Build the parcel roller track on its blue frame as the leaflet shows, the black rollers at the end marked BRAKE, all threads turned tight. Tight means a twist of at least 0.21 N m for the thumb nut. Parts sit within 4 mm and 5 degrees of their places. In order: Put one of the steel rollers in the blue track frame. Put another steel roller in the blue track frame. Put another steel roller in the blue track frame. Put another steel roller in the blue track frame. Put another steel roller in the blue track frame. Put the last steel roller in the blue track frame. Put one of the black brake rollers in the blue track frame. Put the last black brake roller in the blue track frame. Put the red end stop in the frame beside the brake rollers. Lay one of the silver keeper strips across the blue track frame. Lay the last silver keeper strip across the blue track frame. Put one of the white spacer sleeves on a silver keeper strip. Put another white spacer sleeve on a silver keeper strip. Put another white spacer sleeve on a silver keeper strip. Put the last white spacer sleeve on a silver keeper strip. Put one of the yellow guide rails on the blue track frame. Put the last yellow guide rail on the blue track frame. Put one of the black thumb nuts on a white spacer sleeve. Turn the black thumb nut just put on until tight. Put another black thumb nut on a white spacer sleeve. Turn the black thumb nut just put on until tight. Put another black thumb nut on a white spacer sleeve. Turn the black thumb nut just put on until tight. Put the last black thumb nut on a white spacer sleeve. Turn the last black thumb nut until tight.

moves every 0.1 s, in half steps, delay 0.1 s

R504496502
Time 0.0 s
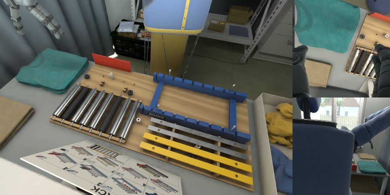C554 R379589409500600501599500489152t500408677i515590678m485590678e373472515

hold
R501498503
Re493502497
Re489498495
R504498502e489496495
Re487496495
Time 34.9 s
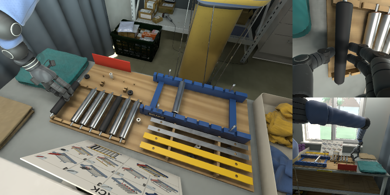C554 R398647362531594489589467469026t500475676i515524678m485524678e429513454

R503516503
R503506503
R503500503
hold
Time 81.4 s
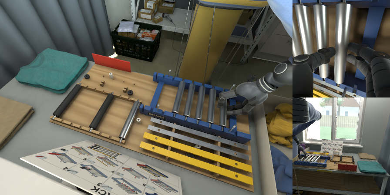C554 R590643342467594510589535470025t500476676i515523677m485523678e540494363

Rt500514495i500489497m500489497
Rt500505499i500496499m500496499
Rt500499500i500501500m500501500
Rt500498500i500502500m500502500
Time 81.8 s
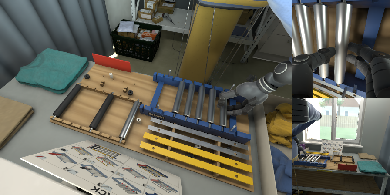C554 R590643342467594511589534470026t500476676i515524678m485524678e540494363

Rt500498500i500502500m500502500
hold
R504496502
R509478499
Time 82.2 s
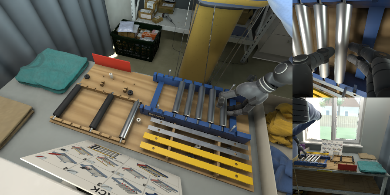C554 R590642342467594511589534470030t500473677i515526678m485526678e540494363

R510456498t500499500e504474502
R492432499e491450507
R470418498i500501500m500501500e468430515
R444424498500500496500e438426524
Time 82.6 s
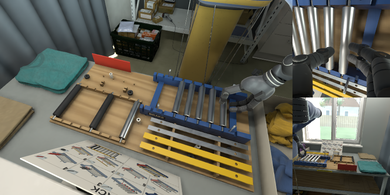C554 R589631341467594510589535470031t500472677i515526678m485526678e539487364

R424442500498500490500e408438533
R407468500495500485500
R399486498494500482500
R396496499495500481500e360498558
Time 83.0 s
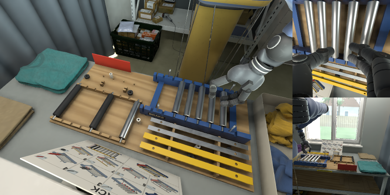C554 R568621340477597507592524469032t500472677i515527678m485527678e510473374

R399498498495500481500e366498565
R401496497493500482500e367506572
R400496499493502482500e371508580
R398498500493502480500e379512586
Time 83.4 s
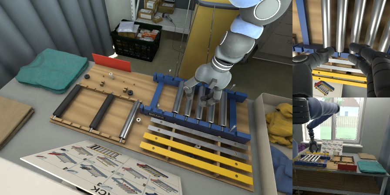C554 R548621340490599503594510468032t500472677i515527678m485527678e488472386

R397498498493500480500e386514591
R397496498493500482500e396516593
R397496498493500482500e404520594
R399498498495500481500e414524592
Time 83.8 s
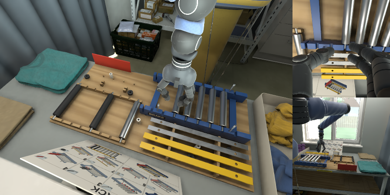C554 R522622339507600497594492468032t500472677i515527678m485527678e457475411

R399498498493500480500e422526591
R399498498493500482500e423544595
R399496498493500482500e424574598
R399498498493500482500e435586592
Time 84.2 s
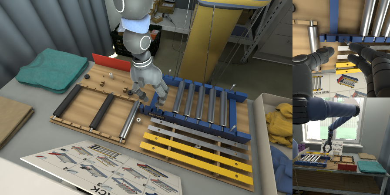C554 R499621339522597493592476469032t500472677i515527678m485527678e440485433

R398504500494500482500e453564576
R403516498495502485500e473542547
R415526496496502490500e484528528
R439530500
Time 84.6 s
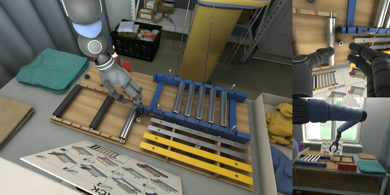C554 R477625338534593489588465469032t500472677i515527678m485527678e433495445

R462526502498500499500
R483514499
hold
hold
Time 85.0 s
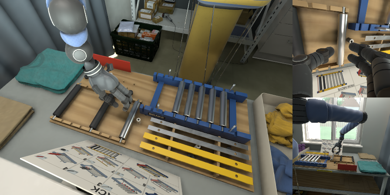C554 R471630338535593489588464470032t500472677i515527678m485527678e432497446

hold
R509514499
R517536496
R525560493
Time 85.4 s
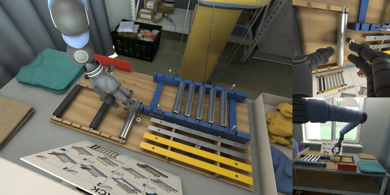C554 R472632338534593489588464470032t500472677i515527678m485527678e433497445

R530572491e516542463
R528564495e516536468
R521544496e511532479
R516530498e510522482
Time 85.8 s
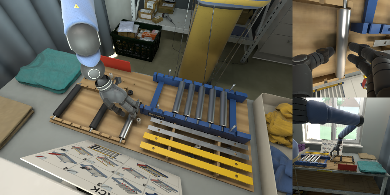C554 R477647336534593489588464470032t500472677i515527678m485527678e436505438

R513522499e509518484
R509510499
hold
R502496501t500499500
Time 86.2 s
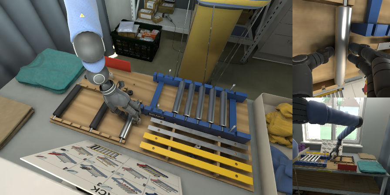C554 R479651335534593489588464470032t500472677i515527678m485527678e437508436

Rt500504500i500496500m500496500
Rt500505500i500495500m500495500
Rm500495500
Rt500504499m500497499
Rt500512496i500492497m500491497
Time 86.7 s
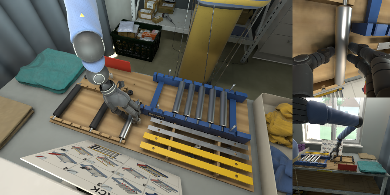C554 R479651335534593488588464470028t500474677i515525678m485525679e437508436

Rt500519492i500486495m500486495
Rt500518493
Rt500518493i500486495m500485495
hold
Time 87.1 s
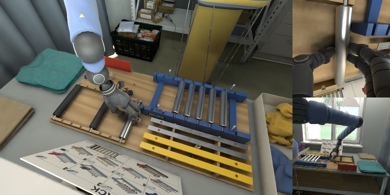C554 R479651335534593488588464470026t500476676i515524678m485524678e437508436

Ri500485495
hold
R502492501
R502474501
R504450502
R504422502
R503402503e490454518
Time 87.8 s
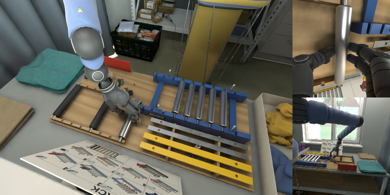C554 R480646335534593488588464470026t500476676i515524678m485524678e436506438

R508392501e493450517
R519398501501500503500e498456510
R553430503503500508500e511464483
R588462502505500513500
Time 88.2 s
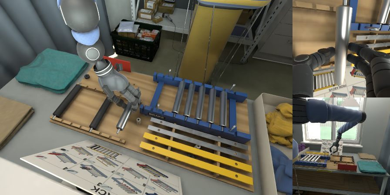C554 R482623335532594488589465469026t500476676i515524678m485524678e434493442

R608484502508500517500
R611494504507500518500e542486427
R611496505506500518500e548486423
R608496507506498516500e553486420
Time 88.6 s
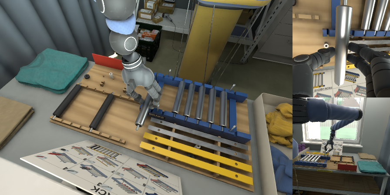C554 R505621336520598493592479468026t500476676i515524678m485524678e443489427

R609496505506498516500e563488414
R609496505506500516500e570492410
R609494505506500516500e577490411
R611496505506500518500e589490407
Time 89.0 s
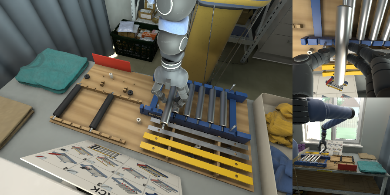C554 R525620336509600497594490467026t500476676i515524678m485524678e454486412

R611496504506500518500e595494410
R610496503506500516500e602496413
R609496505506500516500e615496414
R608496507506500518500e619500420
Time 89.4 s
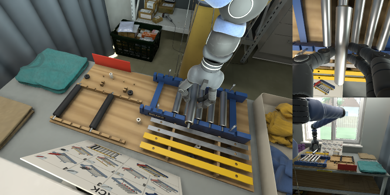C554 R549620337496600501594504467025t500476676i515524678m485524678e476484392

R606496506506500518500e623506426
R608498507506500518500e631504432
R609498505506500518500e639506437
R609498505506498518500e640508446
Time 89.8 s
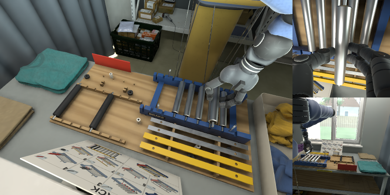C554 R573620338483598506593518468025t500476676i515524678m485524678e504483375

R609498505506500516500e643512454
R602506504505500515500e639516463
R579536503503500512500e630506475
R550564504503500508500e617498484
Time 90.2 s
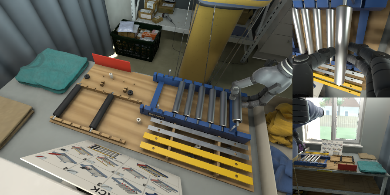C554 R596621338471595510590531469025t500476676i515524678m485524678e535485365

R523562503e573508492
R506544500e524524495
R497522501498500499500e503520497
hold
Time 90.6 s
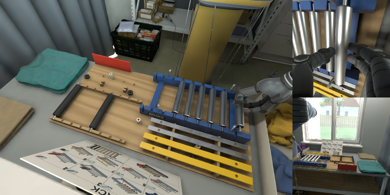C554 R603635338467594512589535470025t500476676i515524678m485524678e553487362

R501498503
hold
hold
hold
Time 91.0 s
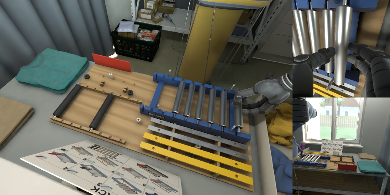C554 R602635339467594512589535469025t500476676i515524678m485524678e553487362

R501514503
R499528502
R501532503498498499500
R502524501
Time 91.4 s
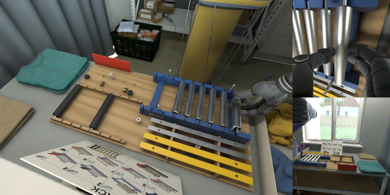C554 R602640339467594511589535470025t500476676i515524678m485524678e553492362

R503512503
hold
R502496501
hold
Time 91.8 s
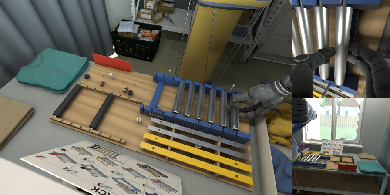C554 R602643339467594511589534470025t500476676i515524678m485524678e553493362

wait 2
R502498501t500508498i500492498m500492498
Rt500499500i500499500m500499500
Rt500499500i500502500m500502500
R501498503t500498500i500503500m500503500
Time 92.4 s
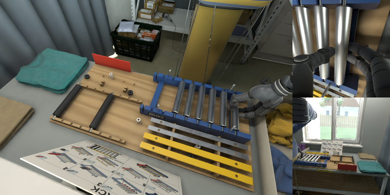C554 R602643339467594511589534470029t500474677i515525678m485525678e553493362

hold
hold
hold
Rt500499500
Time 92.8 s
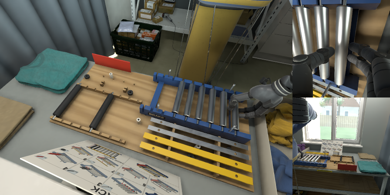C554 R602643339467594511589534470032t500473677i515527678m485527678e553493362

R504486500
R512464498
R503438499e496456505
R478416501e476436510
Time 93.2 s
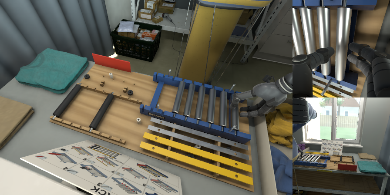C554 R603636338467594510589534470033t500472677i515527678m485527678e552488362

R448414504
R423434509500500496500
R404460507498502490500
R391482506497502488500e370474534
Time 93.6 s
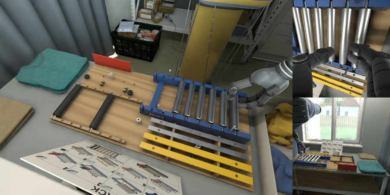C554 R587621339471595509590530469033t500472677i515527678m485527678e532475367

R388494507497500486500e370484541
R392496509497500486500e367492548
R394496509495500487500e371496554
R393496507495500487500e374496562
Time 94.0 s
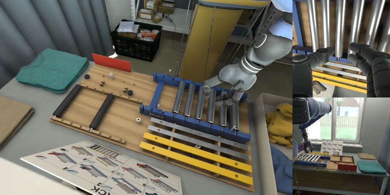C554 R565621340480598507593521468033t500472677i515527678m485527678e510472375

R392498509497500488500e379504566
R392498509497500488500e383506572
R391496506495500487500e386504580
R390496508495500487500e392506585
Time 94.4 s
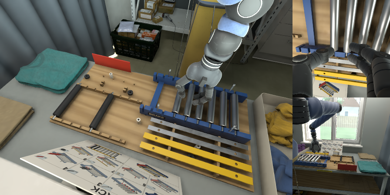C554 R537621342492600503594509468033t500472677i515527678m485527678e476471395

R392496509495500487500e401510586
R392496509495500487500e409512587
R392498509495500487500e414514590
R392498509497500488500e425518585
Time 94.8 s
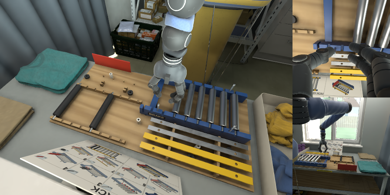C554 R513621344503600499595497468033t500472677i515527678m485527678e455472415

R391496506497502488500e431518586
R393496507495500487500e429540591
R393496507495500487500e426566597
R392498509495500487500e434582596
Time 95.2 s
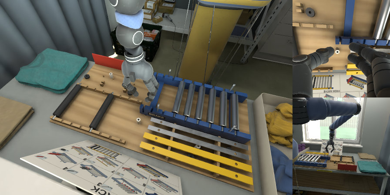C554 R491621345512599496594487468033t500472677i515527678m485527678e443476430

R390498508495500487500e449568585
R391498511495502487500e464542570
R394498509496502490500e476526551
R393498507496500490500e479538545
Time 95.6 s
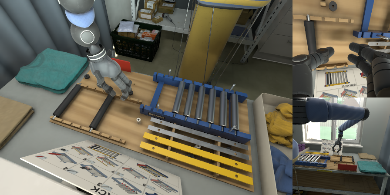C554 R463621347524597492591475468033t500472677i515527678m485527678e430490452

R396506506496500490500
R397520508496500490500
R417528506
R444530504498500499500
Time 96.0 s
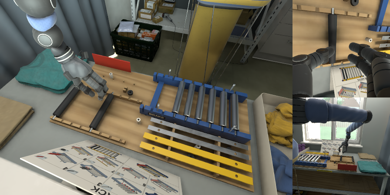C554 R443625348531595490589467469033t500472677i515527678m485527678e428496458

R471520501
R490506502
hold
hold
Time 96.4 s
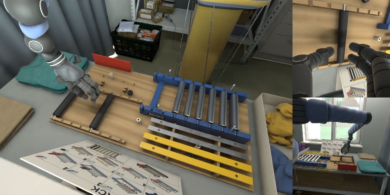C554 R437629348531594489589467470033t500472677i515527678m485527678e428499457

hold
R512516498
R519538497
R526562494500502500500e509530469
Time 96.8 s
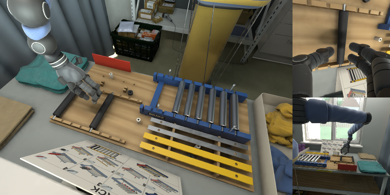C554 R439633348531595490589467469033t500472677i515527678m485527678e428501455

R530572491
R528564495
R520548498
R516532498
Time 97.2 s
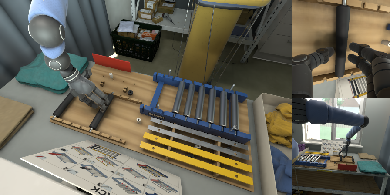C554 R443647347531595490589467469033t500472677i515527678m485527678e430506451

R512522498
R508510501
R504500502
R502496501
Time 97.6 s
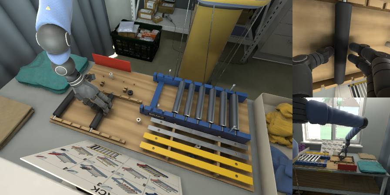C554 R445651346531595489589467469033t500472677i515527678m485527678e431510449

Rt500504500i500495500m500495500
Rt500505500i500494500m500494500
Rt500501500
Rt500505498i500497498m500496498
Rt500513495i500492496m500491496
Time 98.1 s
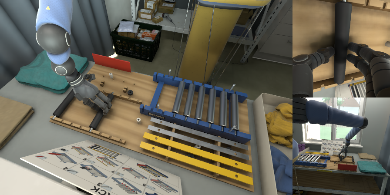C554 R445651346531595489589467469028t500473677i515524678m485524679e431510449

Rt500518493i500489495m500488495
Rt500519493i500488496m500487496
Rt500521492i500486495m500486495
Rm500485495
Rt500522491i500485495m500484494
hold
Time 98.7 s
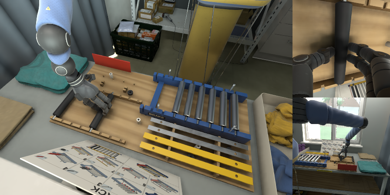C554 R445652346531595489589467469026t500475676i515523677m485523678e431510449

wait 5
R503474503
R503448503
R501422503e493468510
R504404502e495456511
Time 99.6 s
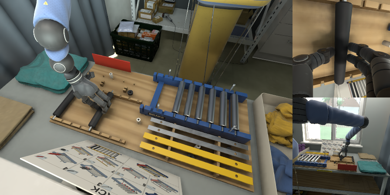C554 R445646346531595489589467469026t500475676i515523677m485523678e430507451

R506394502e493456517
R516400504e496460516
R547426511
R577456517
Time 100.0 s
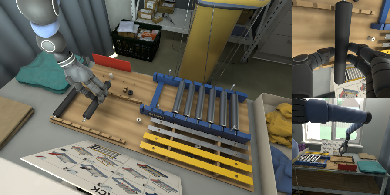C554 R448624347530595488589467469026t500475676i515523677m485523678e428496459

R595480521
R600490521
R601496523e501504498
R600496525e502500494
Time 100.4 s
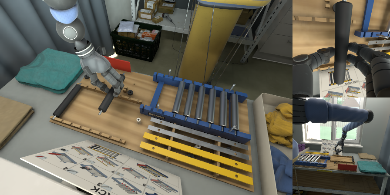C554 R468620351530595489589468469026t500475676i515523677m485523678e427496461

R601494523e500504494
R601496523e502508490
R601496523e504506484
R600496525e505510483
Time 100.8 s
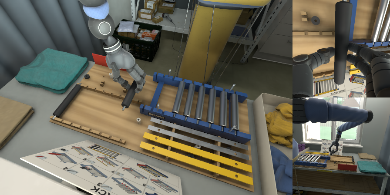C554 R490620356530595489589468469026t500475676i515523677m485523678e428496458

R599494522e508508477
R598496524501498498500e510506472
R599496522e511508468
R595506521e514508462
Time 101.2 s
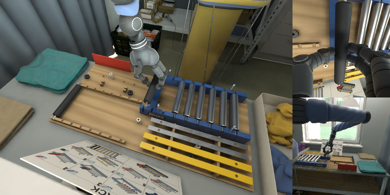C554 R512620361530595490590468469026t500475676i515523677m485523678e430497451

R571536517e512524466
R543564512e510536472
R519564506
R506544502
